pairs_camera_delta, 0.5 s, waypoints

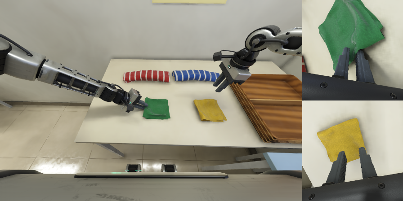R 310 -63 468, -9 58 81, 4 -81 58, 25. L -37 31 557, 67 30 68, -63 71 31, 14. Base. Head 0 54. Camera 495, 0 -58 -81

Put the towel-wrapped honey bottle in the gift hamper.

R: position x=+0 y=+0 z=+0 | L: position x=-1 y=-2 z=+0 rotation rx=-7.0 ry=-9.9 rz=-13.1 | base forward=+0 left=+0 turn_left=+0.0
